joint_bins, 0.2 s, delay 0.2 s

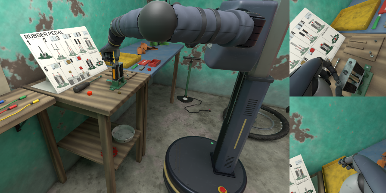R joints 28 52 0 139 36 -90 103, 511 -286 1090, 65 50 -57, 64 -76 7, 96, tips 15 -12 123, 21 106 124, 4 106 125, -13 107 122, -28 104 102. L joints 96 42 -102 99 81 -47 20, 579 104 918, 0 1 -100, -74 67 1, 6, tips 17 -31 106, 19 -59 109, 7 -45 62, -10 -43 56, -22 -42 51. Torso joints 630. Base. Camera 271 870 1190, 16 -86 -48, -98 -20 3

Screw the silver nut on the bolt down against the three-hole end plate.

128 128 128 128 128 128 128 255 128 128 128 128 128 128 128 128 128 128 128 128 128 128 128 127 114 130 134 100 81 213 14 128 128 128 127 126 128 128 129 131 128 129 130 128 128 128 128 128 128 128
